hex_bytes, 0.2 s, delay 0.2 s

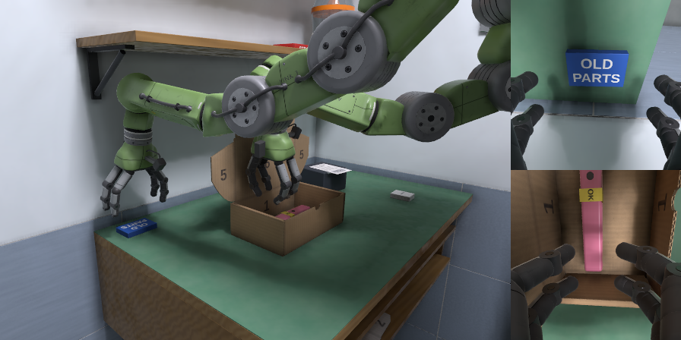R 43 255 772, 3 98 19, 74 10 -66, 38, tips 18 -27 146, 18 27 146, -18 27 146, -18 -27 146. L -280 290 798, -15 98 12, -63 0 -77, 110, tips 18 63 147, 18 -63 147, -18 -63 147, -18 63 147. Base. Camera 366, 0 26 97, 100 -1 0

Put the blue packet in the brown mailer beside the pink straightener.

800800800800800800B2A80080080080080080080080080080080080082B8018F880080080034F8007DA80080081A80080081A8008007E6800800800800
